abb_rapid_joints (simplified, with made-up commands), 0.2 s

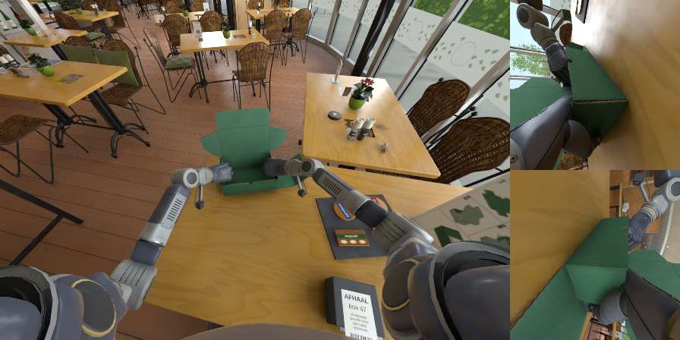R joints 44 47 -84 70 86 -33 -107, 607 -105 26, 71 5 -70, -8 100 0, 0, tips 12 36 124, 21 47 125, 2 49 124, -12 49 121, -27 54 109. L joints 40 26 -57 82 47 -51 -87, 574 116 28, 62 10 -78, -13 99 2, 4, tips 12 -36 122, 21 -55 123, 4 -56 124, -12 -57 122, -28 -58 109. Torso joints 582. Base. Head -3 52. Camera 101 -6 658, 62 -3 -78, -5 -100 0
T_ROB_R: MoveAbsJ [44.0,47.3,-84.3,69.6,85.9,-33.0,-106.6], v10, fine, tool0;
T_ROB_R: g_MoveTo 0.0;
T_ROB_R: Set_thumb [12.0,36.4,124.0];
T_ROB_R: Set_index [21.2,47.5,124.7];
T_ROB_R: Set_middle [2.1,48.7,124.4];
T_ROB_R: Set_ring [-12.1,49.3,121.0];
T_ROB_R: Set_little [-26.9,53.5,108.6];
T_ROB_L: MoveAbsJ [40.5,26.3,-57.5,81.7,47.3,-51.1,-87.2], v10, fine, tool0;
T_ROB_L: g_MoveTo 3.8;
T_ROB_L: Set_thumb [11.9,-36.5,121.9];
T_ROB_L: Set_index [20.7,-55.0,122.8];
T_ROB_L: Set_middle [4.4,-55.5,124.3];
T_ROB_L: Set_ring [-12.1,-56.8,121.9];
T_ROB_L: Set_little [-27.5,-58.2,109.5];
Set_torso [582.5];
Set_base [0.0,0.0,0.0];
Set_head [-2.9,51.6];

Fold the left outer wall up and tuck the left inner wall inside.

T_ROB_R: MoveAbsJ [44.8,44.8,-83.7,69.2,88.0,-31.5,-113.4], v50, fine, tool0;
T_ROB_R: g_MoveTo 0.4;
T_ROB_R: Set_thumb [20.8,80.0,98.7];
T_ROB_R: Set_index [17.7,23.6,111.7];
T_ROB_R: Set_middle [4.6,39.9,119.7];
T_ROB_R: Set_ring [-11.4,45.3,119.0];
T_ROB_R: Set_little [-27.0,53.5,108.6];
T_ROB_L: MoveAbsJ [41.3,25.3,-57.9,78.0,52.7,-48.1,-95.7], v80, fine, tool0;
T_ROB_L: g_MoveTo 0.0;
T_ROB_L: Set_thumb [16.9,-50.5,116.9];
T_ROB_L: Set_index [20.7,-54.0,121.8];
T_ROB_L: Set_middle [4.4,-52.5,122.3];
T_ROB_L: Set_ring [-12.1,-53.8,120.9];
T_ROB_L: Set_little [-27.5,-58.7,109.5];
Set_torso [580.6];
Set_base [0.1,0.0,0.0];
Set_head [-2.8,51.5];
